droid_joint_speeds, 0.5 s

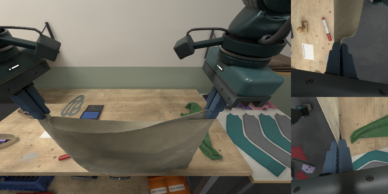R joints 145 43 -105 124 -52 88 -15, 313 -143 1014, 14 -1 -99, 99 1 14, 2. L joints 141 60 -99 126 123 -100 150, 308 225 1018, 13 2 -99, -98 13 -13, 2. Torso joints 486. Base. Head 0 34. Camera 118 0 1186, 83 0 -56, 0 -100 0

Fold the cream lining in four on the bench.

[-0.01, 0.01, -0.01, 0.03, -0.02, -0.02, 0.01, 1.00, -0.01, 0.01, -0.02, 0.03, -0.02, 0.03, 0.01, 1.00, -0.095, 0.000, 0.000, 0.000, 0.00, 0.00]
